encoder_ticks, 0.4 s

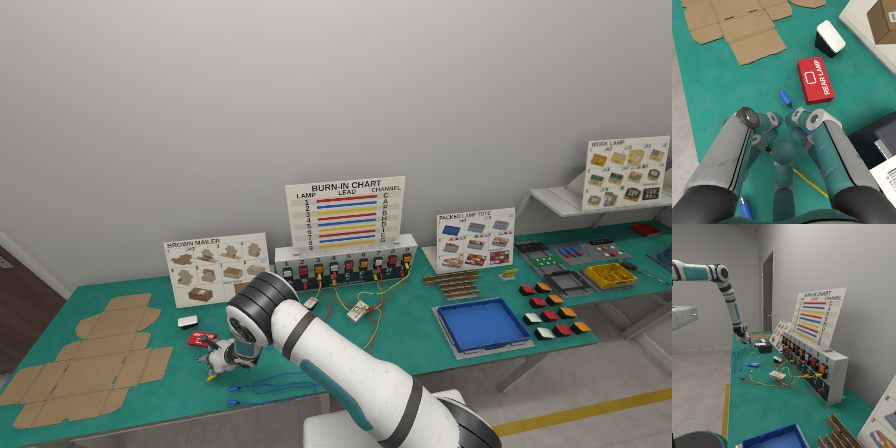R joints -49 69 94 -23 -32 153, 470 549 69, 32 67 -67, 29 -74 -60, 20, tips 0 -17 146, 16 -5 147, 10 13 146, 12 -17 93, -16 -5 147. Torso joints 834. Base. Camera 26 178 1009, 76 -12 -64, -16 -99 0
1491,2828,3119,1792,1686,3791,20,0,-17,146,16,-5,147,10,13,146,12,-17,93,-16,-5,147,834,0,0,2048

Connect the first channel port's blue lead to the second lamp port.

1493,2841,3100,1778,1686,3796,19,0,-17,146,16,-5,147,10,14,146,13,-17,93,-16,-5,147,833,0,0,2048
